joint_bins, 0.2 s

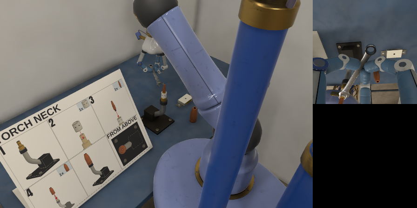R joints -37 41 -57 96 36 67 74, 528 -23 1021, -4 0 -100, -25 -97 1, 6, tips 0 -17 133, 7 4 133, -6 5 133. Torso joints 581. Base. Camera -265 391 1619, 67 -36 -65, -45 -89 2

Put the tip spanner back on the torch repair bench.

141 130 139 120 125 126 97 0 128 128 128 128 128 128 128 128 128 128 128 128 128
